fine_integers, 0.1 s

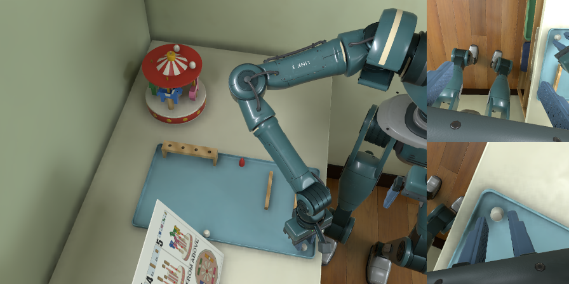R 396 -235 815, 6 8 -100, 79 -61 0, 27. L 349 -47 1060, 0 0 -100, 0 -100 0, 110. Base. Camera 877 -272 1870, -53 -24 -82, -40 91 -1
39595,-23517,81547,-27731,-13672,-1355,2682,34933,-4667,106048,-31415,0,-2,11000,0,0,0

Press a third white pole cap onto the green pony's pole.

39593,-23515,80974,-27736,-13674,-1349,2682,34934,-4668,106046,-31415,3,-5,11000,4,-13,2
